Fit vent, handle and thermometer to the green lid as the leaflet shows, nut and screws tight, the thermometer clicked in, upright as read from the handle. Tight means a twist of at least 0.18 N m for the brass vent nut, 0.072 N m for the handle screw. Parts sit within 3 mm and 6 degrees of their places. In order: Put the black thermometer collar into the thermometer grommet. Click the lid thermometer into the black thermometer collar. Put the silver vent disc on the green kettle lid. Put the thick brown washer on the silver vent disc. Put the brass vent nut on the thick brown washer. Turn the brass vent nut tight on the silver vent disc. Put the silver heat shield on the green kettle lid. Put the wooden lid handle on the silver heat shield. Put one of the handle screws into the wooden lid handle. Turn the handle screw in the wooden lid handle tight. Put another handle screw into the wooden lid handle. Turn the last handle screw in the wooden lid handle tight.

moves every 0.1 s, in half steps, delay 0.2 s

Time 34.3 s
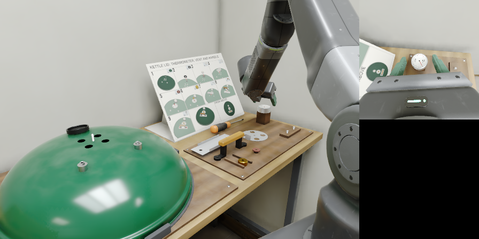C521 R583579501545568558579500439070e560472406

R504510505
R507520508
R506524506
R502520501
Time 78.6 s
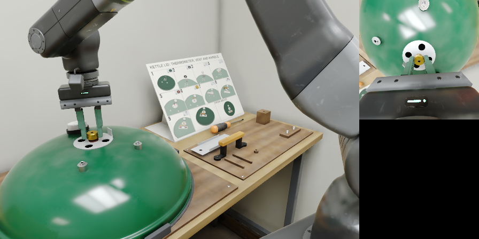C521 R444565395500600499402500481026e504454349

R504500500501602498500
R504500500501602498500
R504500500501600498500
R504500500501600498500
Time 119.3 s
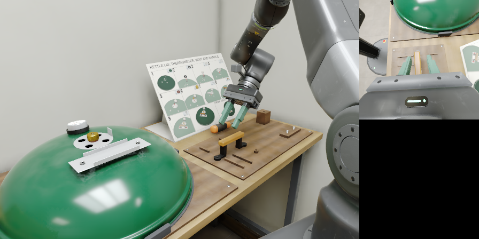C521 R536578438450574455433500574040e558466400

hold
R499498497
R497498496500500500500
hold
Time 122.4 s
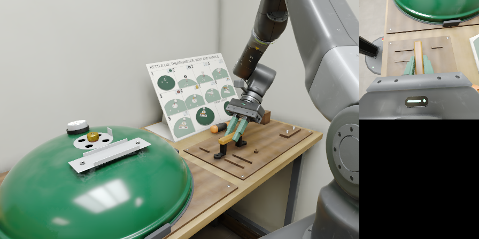C521 R537588438450574455433500574021e558472406

R440418472
R417426457504500497500
R408430448505500498500
R410430440504500500500
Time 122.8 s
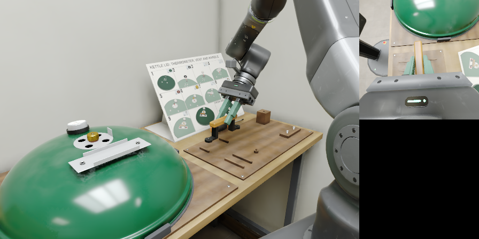C521 R528571433451575456433499574021e555461395

R413434434
R412440432502500501500
R409446428
R410452423499500502500
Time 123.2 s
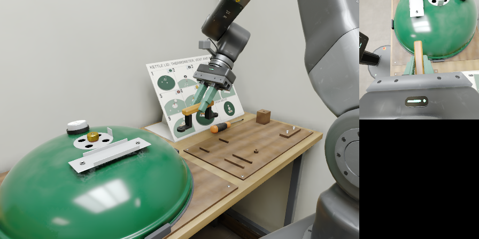C521 R507557420452577459433498574021e547449378

R408460422
R408468422496500503500
R408472418495500502500
R413478416495500502500
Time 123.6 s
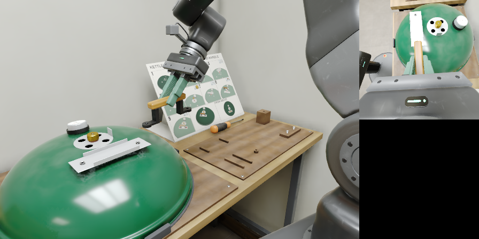C521 R487547403451577458433498574021e541441363

R432500429496500503500
R453524445496500503500
R475536470
R492536489
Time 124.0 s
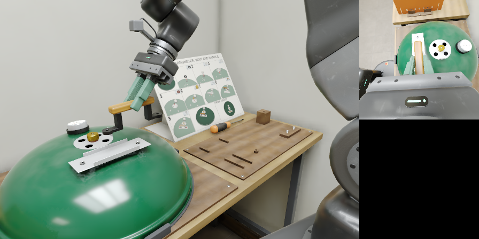C521 R469545387451575456433500574021e537439353

R501520498
R503504499
R503500499500500500500
hold
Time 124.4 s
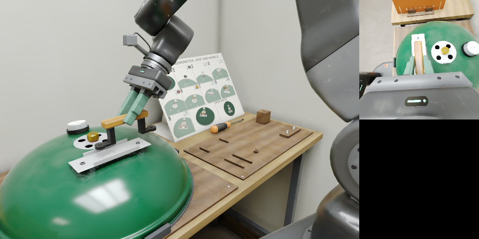C521 R467551384450574455433500574021e533441355

hold
hold
R504498500
hold
R504498500
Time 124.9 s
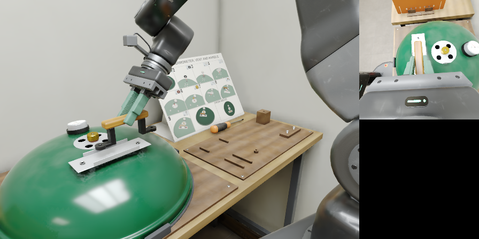C521 R467552384451574455433500574021e532441355

R503498499
hold
hold
R489500487
R476500473499498502500
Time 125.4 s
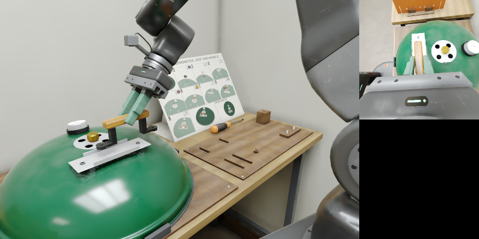C521 R467552384451574455433500574021e533441355

R466502466
R466504466
R478510477
R492514489
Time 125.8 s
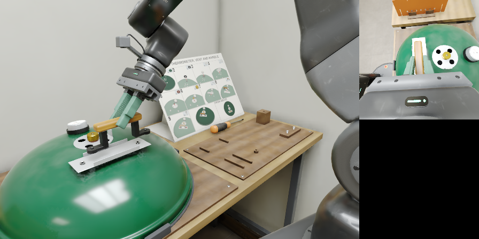C521 R462552380451574454432500573021e530441354

R498514495
R501512498
R502506501
R502502501
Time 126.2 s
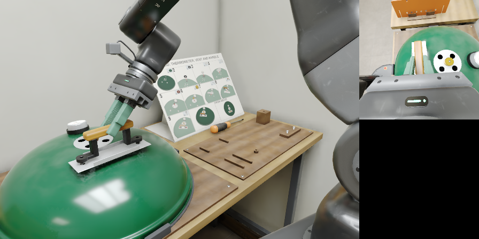C521 R459555377450574454432500573021e528442354

hold
R501500498
R502498496
R504498497
hold
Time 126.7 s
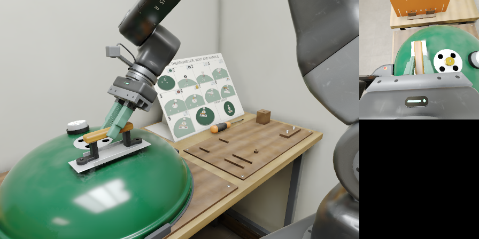C521 R459556377451574454432500574021e527443354

R504498500
hold
R502498501
hold
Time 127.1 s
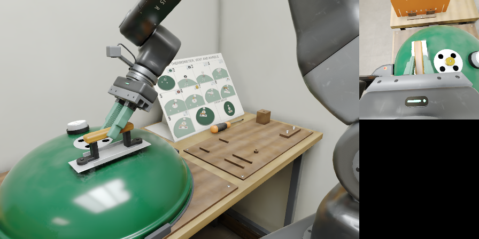C521 R459556377450574454432500573021e527443354

R501500498500500500500
hold
hold
hold
R503498499500500500512
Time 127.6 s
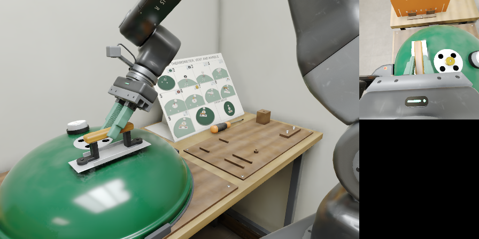C521 R459556377450574454432500574021e527443354

hold
hold
hold
R501498498
hold
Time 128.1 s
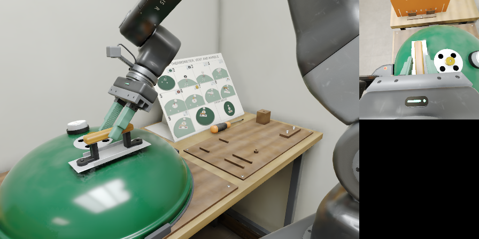C521 R459556377450574454432500574033e527443354

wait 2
R503482499
R504464502
R511456508503502499500
R525462521505502496500
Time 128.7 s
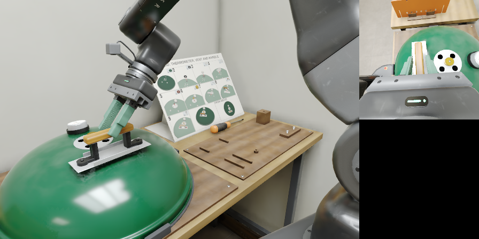C521 R459554377451574454432500574033e528442354

R553490545509504491500
R579518568516508488500
R593530576517510486500
R599532574518510485500
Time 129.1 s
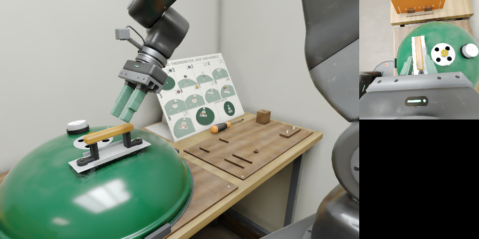C521 R468549384453578460434499575033e534439351

R604530568519508483500
R608528566517508482500
R609526564517506482500
R609526564514506483500
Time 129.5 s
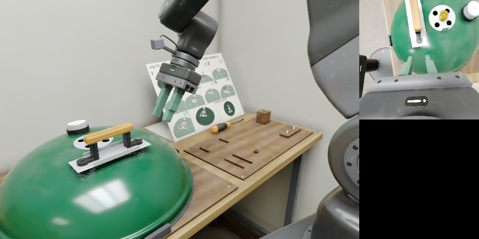C521 R490556400460588473440497580033e539439355

R608526566514506483500
R606526569515506481497
R603528570515504481500
R601528573514504483496
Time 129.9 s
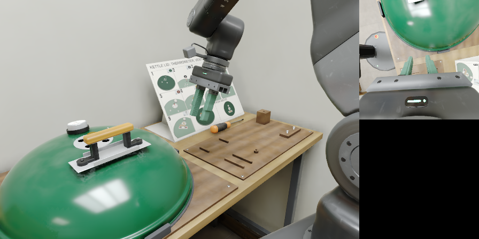C521 R513562415471594484443496582033e545439360

R600528575512504482500
R598530576512502482500
R595532577511502483500
R595534577510502485497
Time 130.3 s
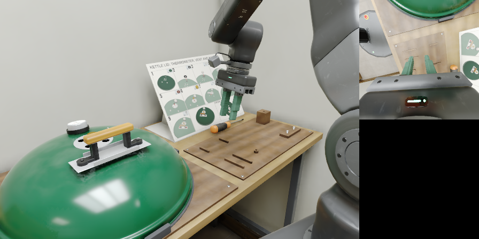C521 R536568431484598494445496583029e549443369

R595536577510502485500
R597536573509502484500
R600536568509502484500
R602538563509502484496
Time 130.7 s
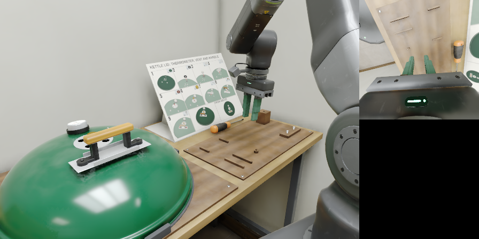C521 R557576448494600501446496584026e554450381

R604538556507500483500
R604538552506500485500
R595536543507500488500
R580534532506500489500
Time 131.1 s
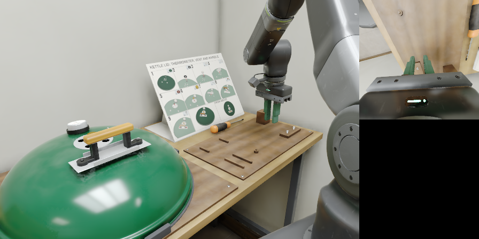C521 R579584462506600505446499584022e561459393

R549532518503500490500
R521530507
R506518501
hold
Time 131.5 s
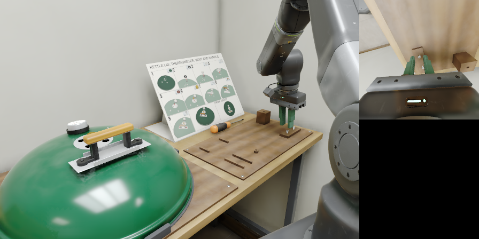C521 R594592468513599508446501584022e568467401

hold
R498498499
hold
hold
hold
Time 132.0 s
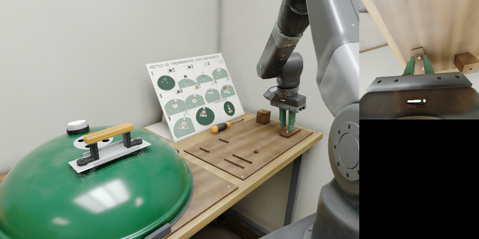C521 R595593468513599508446500584022e569468403

R497498496
hold
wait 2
R499506497502500501500
R499514497
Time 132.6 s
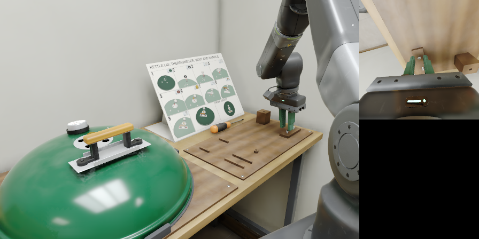C521 R594593468513599508446500584022e568468403

R499516497
R499512497
R499506497
hold
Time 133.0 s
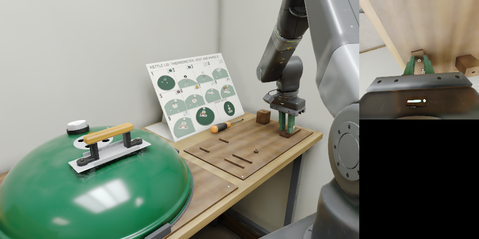C521 R594597468513599508446500584022e569470404

hold
R498498499500500500478
hold
hold
hold
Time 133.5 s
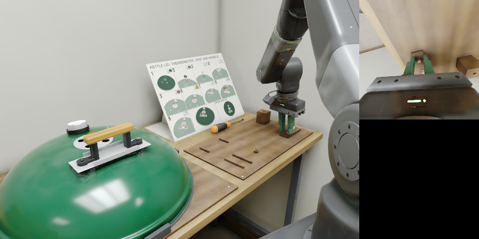C521 R594597468513599508446500584021e569470404

hold
hold
R499478497
R497456496
R483434493
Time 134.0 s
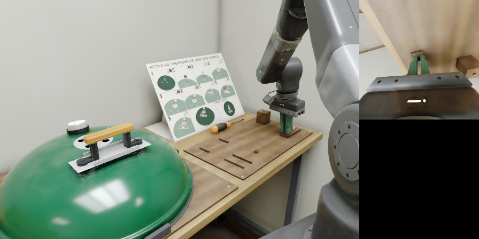C521 R594597468513599508446500584008e569470404

R463424489500498500500
R427430479498496499500
R397444467497494501500
R386452458497494501500
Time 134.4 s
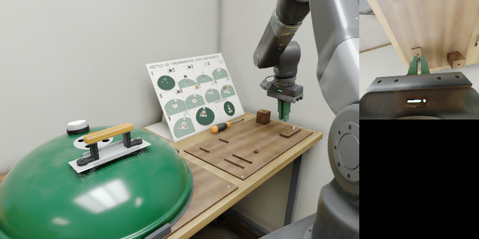C521 R588582467513599509446500584008e566462397

R388454450497494501500
R393454442497494501500
R397456435497494501500
R400456429497494501500
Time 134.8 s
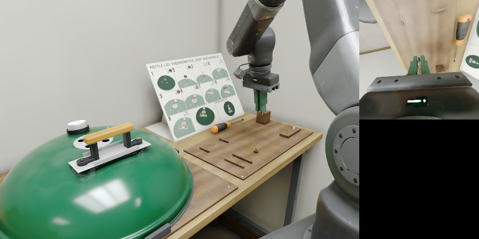C521 R563572457513599508442501581008e554453386

R403458422497494501500
R410458414497494501500
R416458408497494501500
R423460403496494500500
